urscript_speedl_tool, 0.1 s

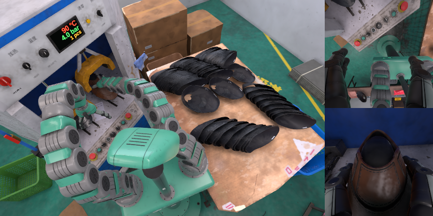R -619 980 923, -76 39 52, 57 0 82, 109, tips 0 -64 148, 12 58 150, -12 67 148. L -448 804 471, 0 100 0, 96 0 28, 126, tips 0 75 145, 12 -74 147, -12 -74 147. Camera 2011, -9 83 55, 99 11 0

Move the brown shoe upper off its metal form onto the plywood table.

speedl(in_tool([0.051, -0.007, -0.012, 0.01, 0.12, -0.01]), a=5) # right
rq_move(64) # right
set_thumb([0.000, 0.000, 0.000]) # right
set_index([0.000, 0.000, 0.000]) # right
set_middle([0.000, 0.000, 0.000]) # right
speedl(in_tool([-0.001, -0.001, 0.000, 0.00, 0.00, 0.00]), a=5) # left
rq_move(0) # left
set_thumb([0.000, 0.000, 0.000]) # left
set_index([0.000, 0.000, 0.000]) # left
set_middle([0.000, 0.000, 0.000]) # left
